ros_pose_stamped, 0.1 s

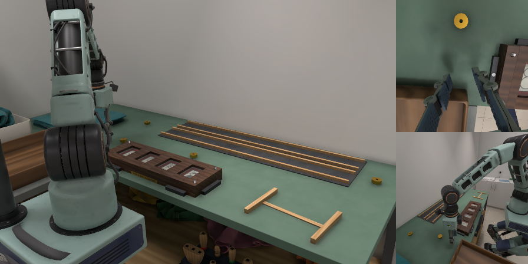R 394 421 55, 0 1 -100, 32 -95 -1, 44. Base. Camera -336 -601 512, 73 58 -35, 61 -79 -3
pose: {position: {x: 0.3940, y: 0.4206, z: 0.0546}, orientation: {x: -0.986, y: -0.164, z: -0.002, w: 0.005}}
gripper: {position: 0.0436}
base: {forward: 0.0000, left: 0.0000, turn_left: 0.000}

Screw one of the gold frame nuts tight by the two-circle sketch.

pose: {position: {x: 0.4021, y: 0.4207, z: 0.0546}, orientation: {x: -0.984, y: -0.177, z: -0.002, w: 0.005}}
